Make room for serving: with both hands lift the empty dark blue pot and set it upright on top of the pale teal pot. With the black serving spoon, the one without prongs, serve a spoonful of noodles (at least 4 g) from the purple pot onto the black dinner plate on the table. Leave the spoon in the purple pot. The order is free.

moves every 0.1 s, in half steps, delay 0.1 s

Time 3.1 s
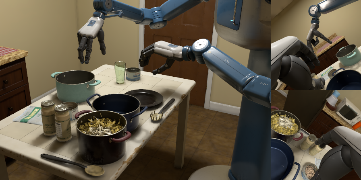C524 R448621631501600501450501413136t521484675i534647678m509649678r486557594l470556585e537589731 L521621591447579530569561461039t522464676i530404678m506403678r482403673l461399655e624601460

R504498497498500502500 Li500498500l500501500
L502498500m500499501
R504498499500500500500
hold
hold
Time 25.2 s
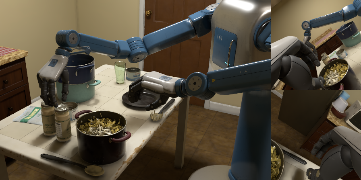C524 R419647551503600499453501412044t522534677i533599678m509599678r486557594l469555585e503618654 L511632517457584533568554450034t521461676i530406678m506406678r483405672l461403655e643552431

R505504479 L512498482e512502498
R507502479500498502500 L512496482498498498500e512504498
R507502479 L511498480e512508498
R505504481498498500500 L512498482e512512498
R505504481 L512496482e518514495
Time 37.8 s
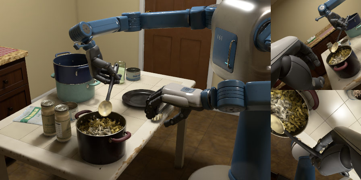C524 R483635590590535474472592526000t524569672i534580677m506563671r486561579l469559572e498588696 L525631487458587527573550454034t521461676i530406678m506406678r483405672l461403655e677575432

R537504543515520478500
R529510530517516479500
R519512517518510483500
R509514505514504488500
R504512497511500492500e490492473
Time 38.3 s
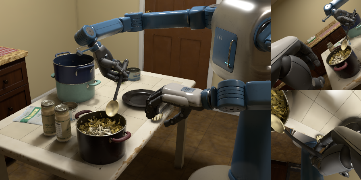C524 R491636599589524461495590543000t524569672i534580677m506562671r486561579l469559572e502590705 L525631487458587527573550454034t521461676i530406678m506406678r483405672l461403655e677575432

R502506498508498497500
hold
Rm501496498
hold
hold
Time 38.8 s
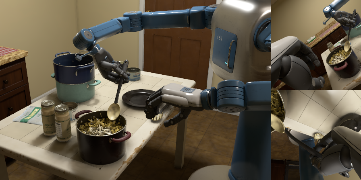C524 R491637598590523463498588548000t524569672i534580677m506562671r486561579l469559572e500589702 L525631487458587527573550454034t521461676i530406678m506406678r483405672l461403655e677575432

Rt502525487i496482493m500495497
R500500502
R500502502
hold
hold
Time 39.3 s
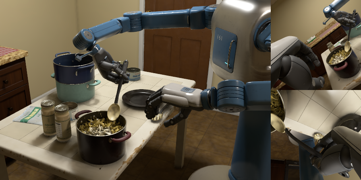C524 R491638598590523463498588548000t524570672i533581677m507563671r486561579l469559572e500589702 L525632487458587527573550454034t521461676i530406678m506406678r483405672l461403655e677575432

R500498502
hold
hold
R500502500498502500500
R497506496
R493514493498504498500
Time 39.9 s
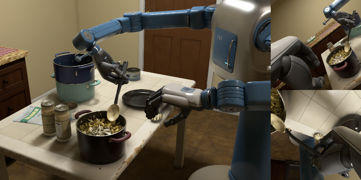C524 R491639598590522462498588547000t524570672i533581677m507563671r486561579l469559572e500589702 L525631487458587527573550454034t521461676i530406678m506406678r483405672l461403655e677575432

R490520489496506499500
R488524488496506499500
R488524486496506499500
R489524483496506499500
R491524483494506499500
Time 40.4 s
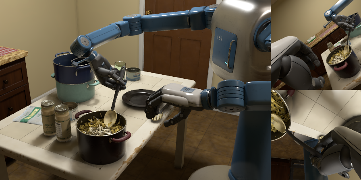C524 R487645593588519457502589545000t524570672i533581677m507563671r486561579l469559572e500593699 L525631487458587527573550454034t521461676i530406678m506406678r483405672l461403655e677575432

R491524483492504501500
R493526483490502503500t502522489i497483493m500496498
R493526483489502506500t501516493i498486495m501499500r499501499
R493526483489502506500t500509497i498490497m501502502r499502498l500501499
R495524482488502504500r500501499
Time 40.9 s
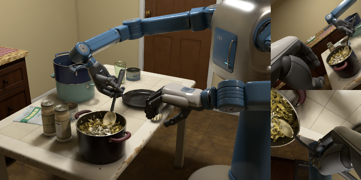C524 R485652588587517454501593537000t524569672i534581677m508563672r485561579l469560572e500598696 L525631487458587527573550454034t521461676i530406678m506406678r483405672l461403655e677575432

R495522481488502504500t500514493i497487495m500499499l501500500
R496512488t500518491i497485494m500497498l501499501e498504486
Rt501522489i497483494m500495497
Rt502525486i496481492m499494496
R503500504m499494496
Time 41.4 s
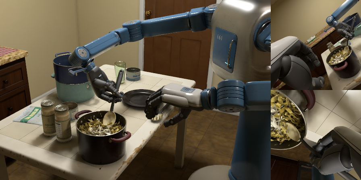C524 R484656584587515453500595531000t525570672i534581678m508563672r486562579l469560572e500601694 L525632487458587527573550454034t521461676i530406678m506406678r483405672l461403655e677575432

Rt500518491i497485495m499497499r499501497l500501498
Rt500510494i498489496m500501501
R502496502t499503498i499493498m500504503r500501497l500501498
Rt498495500i500497499m501507504r500501497l499501498
Rt497489503i501501501m501510506r500502499l500501499
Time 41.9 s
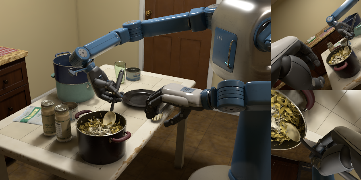C524 R484656584587515453500595531000t524569672i534581678m507563672r486562576l468561569e500601694 L525631487458587527573550454034t521461676i530406678m506406678r483405672l461403655e677575432

Rr500499503l501498503
Rm500510505r500498506l502497506
Ri499499499r500498507l502497506
Ri499498499r500498505l502498505
Rt500511495i498492497m499495497r500499504l501499504
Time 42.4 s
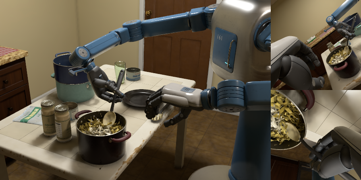C524 R484656584587516453500595531000t522559675i534582678m507573678r486560582l469558575e500601694 L525631487458587527573550454034t521461676i530406678m506406678r483405672l461403655e677575432

Rt503526489i497486495m499487493r500499502l501500501
Rt504534484i496482493m500483491r500501498l500501498
Rt502523489i498488495m500488494r500501496l501501497
Rt501513494i498491497m501496498l500501497
Rt503521489i497485494m502495497r499501496l500501497
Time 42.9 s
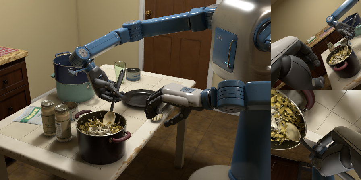C524 R484656584587515453500595531000t522570671i534578677m505564673r486560582l469558574e500601694 L525631487458587527573550454034t521461676i530406678m506406678r483405672l461403655e677575432

Rt503524487i496484493m502493495
Ri496483493r499502498
Rt503524488
Rr500501500
hold
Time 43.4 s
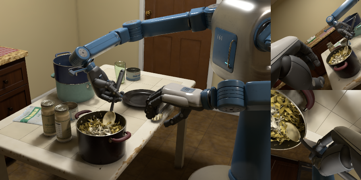C524 R484656584587516453500595531000t522572670i535579677m505563672r485562579l469559572e500601694 L525631487458587527573550454034t521461676i530406678m506406678r483405672l461403655e677575432

hold
Rt504523489m502494497
hold
Ri495482492
hold
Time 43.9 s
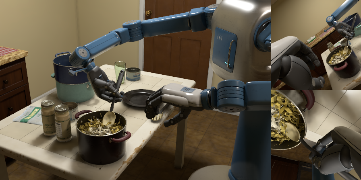C524 R484656584587516453500595531000t523573671i535580678m506563673r486562579l469559572e500601694 L525631487458587527573550454034t521461676i530406678m506406678r483405672l461403655e677575432

Rt503523488
Rm501493495
hold
Rt503520489i496481492m502494496
Rt503513493i497485494m502499499r500500499l500501500
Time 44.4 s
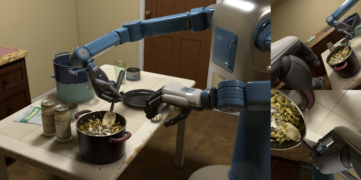C524 R484656584587515453500595531000t522574671i534581678m506561671r486562579l469559572e500601694 L525631487458587527573550454034t521461676i530406678m506406678r483405672l461403655e677575432

Rt501511495i496486495m501500500
Rt499510495
Rt499504498i497488496m501503502l501500500
Rm501503503
Rt499503499i497489496m501504503
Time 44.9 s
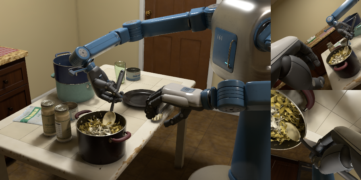C524 R484656584587515453500595531000t525573671i535582678m508561671r486562579l468560572e500601694 L525631487458587527573550454034t521461676i530406678m506406678r483405672l461403655e677575432

hold
hold
Rt499505498i497488496m500503502
hold
Rt499506497i497487496
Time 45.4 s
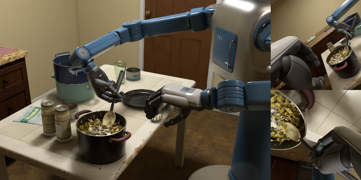C524 R484656584587515453500595531000t525573671i535582678m508561671r486562579l468560572e500601694 L525631487458587527573550454034t521461676i530406678m506406678r483405672l461403655e677575432

Rt499507497r500500501
hold
Ri496487495m500502501
Rt499508496m500501501
Rt500509496i496486495
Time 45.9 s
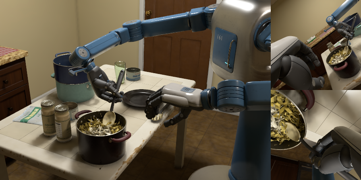C524 R484656584587516453500595531000t524573672i535582679m507561671r486561579l468560572e500601694 L525631487458587527573550454034t521461676i530406678m506406678r483405672l461403655e677575432

Rt500510496
Rt500511495i497485495m500501501
hold
Rt500512494i496484494m500499500
Rt500515493i495483494
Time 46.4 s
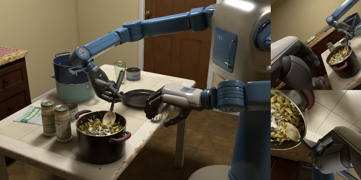C524 R484656584587515453500595531000t524573672i535581679m507561671r486561579l468560572e500601694 L525631487458587527573550454034t521461676i530406678m506406678r483405672l461403655e677575432

Rt501518491i495481493m500497499
Rt501519490i495481492m500497498
Rt501520490i495480492m500496498
Rt502523488i495479491m500495497
Rt502524487i495478491m500494497
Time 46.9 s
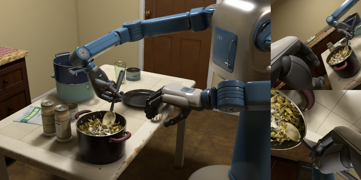C524 R484656584587516453500595531000t524573672i535581679m508560671r486561579l468560572e500601694 L525631487458587527573550454034t521461676i530406678m506406678r483405672l461403655e677575432

hold
hold
Rm501497498
Rt503520489i495480492m501499499r499500499
Rt503516492i495482493m501500500
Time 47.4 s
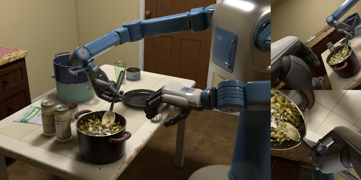C524 R484656584587515453500595531000t522575671i535581679m506558670r486561579l468560572e500601694 L525631487458587527573550454034t521461676i530406678m506406678r483405672l461403655e677575432

Rt502512494i496484494m501502501
hold
hold
hold
hold
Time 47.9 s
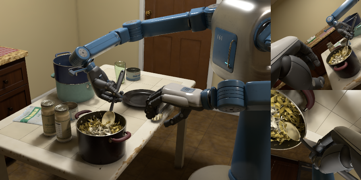C524 R484656584587515453500595531000t524574671i535582679m507559671r485561579l468560572e500601694 L525631487458587527573550454034t521461676i530406678m506406678r483405672l461403655e677575432

hold
hold
hold
hold
hold
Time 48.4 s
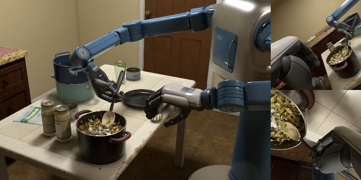C524 R484656584587515453500595531000t524574671i535582679m507559671r485561579l468560572e500601694 L525631487458587527573550454034t521461676i530406678m506406678r483405672l461403655e677575432

hold
hold
hold
hold
hold
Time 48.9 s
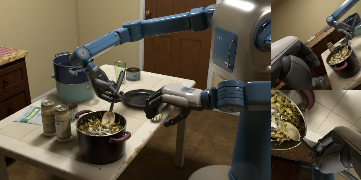C524 R484656584587515453500595531000t524574671i535582679m507559671r485561579l468560572e500601694 L525631487458587527573550454034t521461676i530406678m506406678r483405672l461403655e677575432

hold
hold
hold
hold
hold
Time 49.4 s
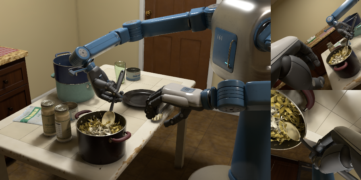C524 R484656584587515453500595531000t524574671i535582679m507559671r485561579l468560572e500601694 L525631487458587527573550454034t521461676i530406678m506406678r483405672l461403655e677575432

hold
hold
hold
hold
hold
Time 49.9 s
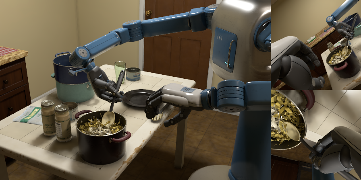C524 R484656584587515453500595531000t524574671i535582679m507559671r485561579l468560572e500601694 L525631487458587527573550454034t521461676i530406678m506406678r483405672l461403655e677575432

hold
hold
hold
hold
hold
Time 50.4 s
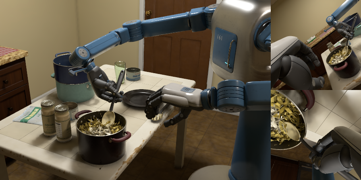C524 R484656584587515453500595531000t524574671i535581679m507559671r485561579l468560572e500601694 L525631487458587527573550454034t521461676i530406678m506406678r483405672l461403655e677575432

hold
hold
hold
hold
hold
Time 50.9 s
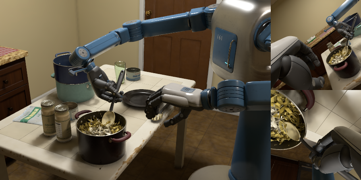C524 R484656584587515453500595531000t524574671i535581679m507559671r485561579l468560572e500601694 L525631487458587527573550454034t521461676i530406678m506406678r483405672l461403655e677575432

hold
hold
hold
hold
hold
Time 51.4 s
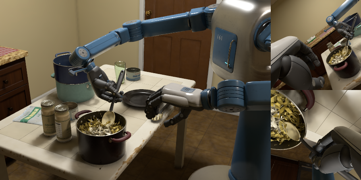C524 R484656584587515453500595531000t524574671i535581679m507559671r485561579l468560572e500601694 L525631487458587527573550454034t521461676i530406678m506406678r483405672l461403655e677575432

hold
hold
hold
hold
hold
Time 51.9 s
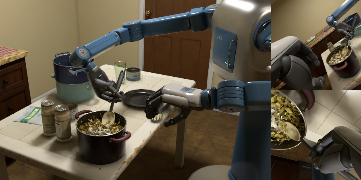C524 R484656584587515453500595531000t524574671i535581679m507559671r485561579l468560572e500601694 L525631487458587527573550454034t521461676i530406678m506406678r483405672l461403655e677575432

hold
hold
hold
hold
hold
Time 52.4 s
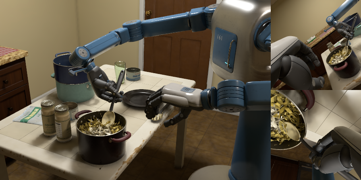C524 R484656584587515453500595531000t524574671i535581679m507559671r485561579l468560572e500601694 L525631487458587527573550454034t521461676i530406678m506406678r483405672l461403655e677575432

hold
hold
hold
hold
Lt500503501i500495501m500499500r500501500
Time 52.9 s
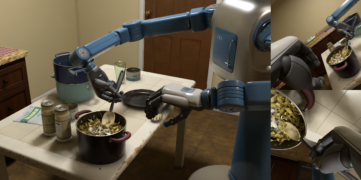C524 R484656584587515453500595531000t524574671i535581679m507559671r485561579l468560572e500601694 L525631487458587527573550454034t521461676i530406678m506406678r483405672l461403655e677575432

Lt499516503i501481504m500488502r500510495l501503499
Lt500533503i502462503m501470503r502531474l506523489
Lt501539500i503460499m503462502r503539443l509538468
Lt501537496i503468495m503461498r502523440l508534444
Lm502474497r500504456l502515449
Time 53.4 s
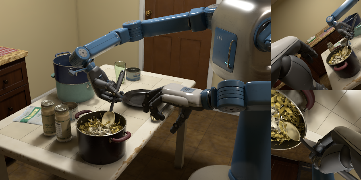C524 R484656584587515453500595531000t524574671i535581679m507559671r485561579l468560572e500601694 L525631487458587527573550454112t522499679i533363680m508370681r485444626l469437630e677575432

Rt500511494i497484494m499501501 Lr501499483l501503471
Lr501500496l501500492
Ri497485495r501500500 Lr501500497l501500497
Rt501514492i495484494m499499500 L503498508t500493501i500505501m500503500r500499495l500499495
Rt502518490i495482493m500498499 L502498516502498502500t500490501i500509501m500507500
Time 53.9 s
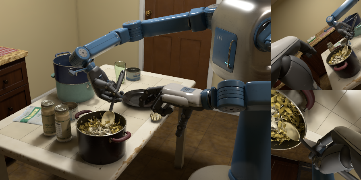C524 R484656584587515453500595531000t523574671i536580679m507559671r486561579l468560572e500601694 L525631487458587527573550454136t522515675i534352677m509351678r486444597l470445589e677575432

Rt502513493i495484494m500500501r499500500 L500498530507496505500t500488501i500511501m500509500
Rt502511495i496486495m501502502 L501500546509494509500t499489500i500510500m500510500
Rm501502501 L500502555511492508500t500490500i500509500m500510500
Ri496485494 L501500544509494507500t500490500i500509500m500511500
Ri495484494 L504498524t500490500i500510500m500511500
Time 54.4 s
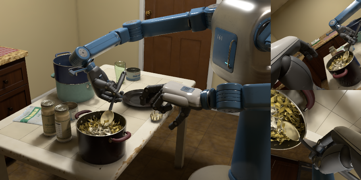C524 R484656584587515453500595531000t524575671i536581679m507559671r485561579l468560572e500601694 L524632497452582531573557462108t522496677i534369678m509366678r486443594l470444585e676574431

L506494511502500502500t500489500i500510500m500510500
L505494509502500502500t500489500i500510500m500510500
L505496509t500490500i500510500m500510500
L504494512500498502500t500490500i500510500m500511500
R501498504 L504494512502498502500t500491500i500510500m500511500
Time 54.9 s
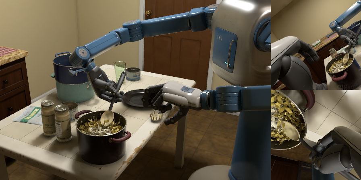C524 R484656584587515453500595531000t523575671i535581679m507559671r485561579l468560572e500601694 L524633499450581532572559463074t522480677i534386678m508383678r486443594l470444585e675574431

L503496510t500491500i500511500m500511500
L503496508t500491500i500511500m500511500
L503494510500500502500t500492500i500506500m500510500
L503494510t500498500i500504500m501505500
L505494509502498502500t500497500m501504500
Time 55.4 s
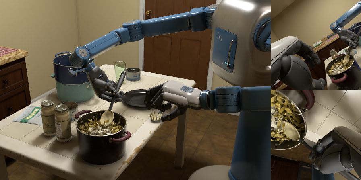C524 R484656584587515453500595531000t523575671i535581679m507559671r485561579l468560572e500601694 L524633501449580533571560465044t522466677i534401678m508400678r486443594l470444585e674574431

L503492510t500497499i500504499m500502499l500500499
L503496510t499500500i500501500m500501500
L503494510502500502500t500499500
L503494510i500499500l501500500
L503496510t500499500
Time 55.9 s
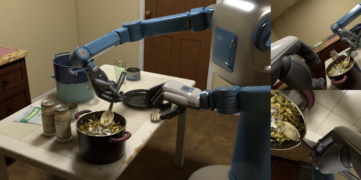C524 R484656584587515453500595531000t523575671i535581679m507559671r485561579l468560572e500601694 L523633503448578534571562467041t521465677i534403678m509402678r486443593l469444584e674575431

L502494512500498502500
L502494512
L503496510502498502500
L503494508
L503498508502500502500
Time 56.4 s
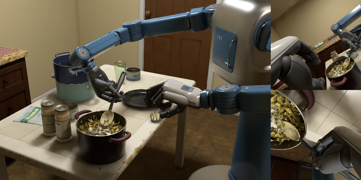C524 R484656584587515453500595531000t523575671i535581679m507559671r485561579l468560572e500601694 L523633505447578534571563468040t521464677i534403678m509402678r486443593l470444584e674576431

L501496508
L501498508502500502500
L501496510
Re499502490 L500496512502498502500e494518499
L499496510e494518501
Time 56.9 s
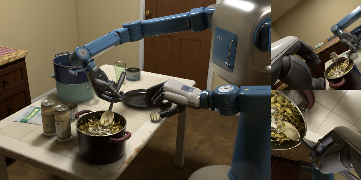C524 R484656584587515453500595531000t523575671i535581679m507559671r485561579l468560572e500601694 L523633507446577535571563469040t521464677i534403678m509402678r486443593l470444584e674578431

Re501504492 L501498510502498502500e494522499
L501498510e494518503
L501498510503498504500e492520501
L501502510e496524501
L502500514e492526503
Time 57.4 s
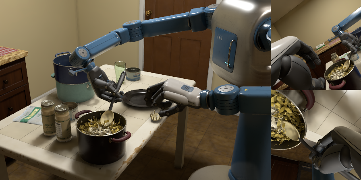C524 R484656584587515453500595531000t523575671i535581679m507559671r485561579l468560572e500601694 L523633509445576535570565471040t521464677i534403678m509402678r486443593l470444584e674581431

L500500516503498504500
L503500518505498503500
L503502518505498503500
L503502518505496503500
L502500516
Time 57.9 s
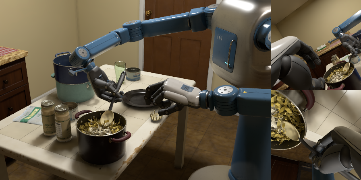C524 R484656584587515453500595531000t523575671i535581679m507559671r485561579l468560572e500601694 L523633512443573536569567474040t521464677i534403678m509402678r486443593l470444584e674587432

L504500516503498504500
L502500516503498504500e492526503
L504502516504498501500e492518501
L502498516505498503500e492518501
L502500516e494526503
